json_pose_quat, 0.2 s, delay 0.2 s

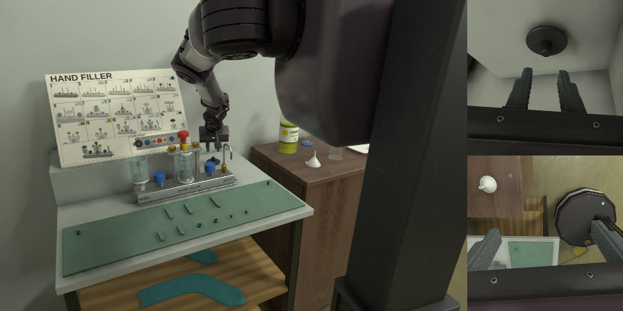R 420 -332 362, -1 0 -100, -96 -26 1, 110. L 742 98 71, 56 -10 -82, 18 98 0, 30. Camera -404 382 531, 88 -28 -39, -31 -95 1
{"right": {"position": [0.420, -0.332, 0.362], "rotation": [0.001, 0.794, -0.607, -0.004], "gripper": 0.110}, "left": {"position": [0.742, 0.098, 0.071], "rotation": [0.297, 0.086, 0.951, -0.025], "gripper": 0.030}}

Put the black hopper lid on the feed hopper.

{"right": {"position": [0.420, -0.333, 0.362]}, "left": {"position": [0.743, 0.098, 0.061], "rotation": [0.302, 0.087, 0.949, -0.026]}}
